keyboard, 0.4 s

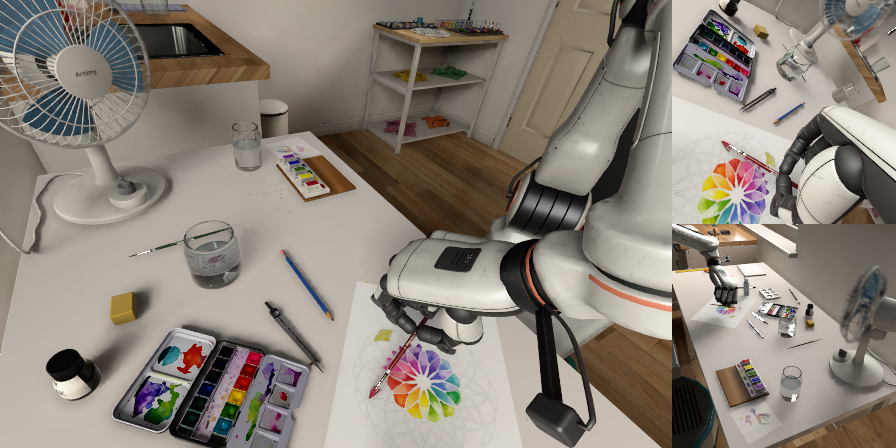R 138 395 259, 13 98 17, -79 0 61, 0, tips 24 56 155, 27 77 156, 9 64 89, -15 61 80, -31 57 74. Base. Camera 436, 4 63 77, 100 -7 0

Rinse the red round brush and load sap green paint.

> d7 f4 w7
